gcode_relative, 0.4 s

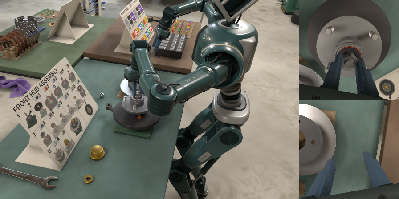R 393 -246 195, 31 12 -94, 35 -94 0, 48. L 366 226 187, 0 0 -100, 74 67 0, 23. Base. Camera 126 1195 845, 15 -81 -57, -97 -23 6

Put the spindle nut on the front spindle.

T2 G91 G1 X0.0 Y0.0 Z0.0 A0.0 B0.1 C-0.1 S34.0
